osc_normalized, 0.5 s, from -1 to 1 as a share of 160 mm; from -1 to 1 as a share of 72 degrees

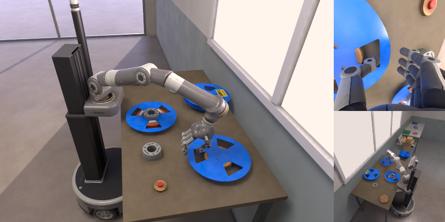R 609 -396 90, -33 -2 -94, -94 -5 33, 50, tips 0 -37 176, 30 36 178, 0 36 178, -30 35 178. Base. Camera 483 -1235 937, -1 81 -59, 100 2 1

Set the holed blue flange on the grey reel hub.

[-0.002, -0.009, -0.183, 0.000, 0.000, 0.000, 0.34, 0.000, 0.000, 0.000, 0.000, 0.000, 0.000, 0.000, 0.000, 0.000, 0.000, 0.000, 0.000, 0.000, 0.000, 0.000]
